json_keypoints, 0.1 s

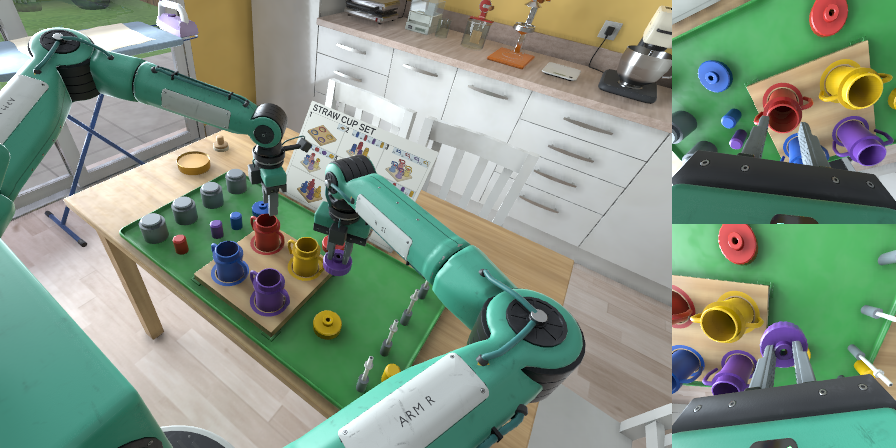R 592 -64 150, 0 0 -100, 31 -95 0, 23. L 608 158 158, -1 -1 -100, -48 -87 1, 40. Base. Camera 131 -329 721, 63 39 -67, 60 -80 10
{"right": {"points": [591.6, -63.5, 269.7, 585.4, -43.5, 149.7, 598.5, -84.3, 149.8]}, "left": {"points": [608.7, 158.5, 278.1, 593.2, 131.7, 158.4, 622.1, 183.9, 157.8]}, "base": [0.0, 0.0, 0.000]}

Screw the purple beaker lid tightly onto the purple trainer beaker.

{"right": {"points": [550.9, -31.5, 280.8, 545.8, -23.5, 160.8, 556.7, -40.2, 160.9]}, "left": {"points": [654.2, 159.0, 254.1, 643.9, 129.8, 134.3, 664.3, 185.8, 133.8]}, "base": [0.0, 0.1, 0.000]}
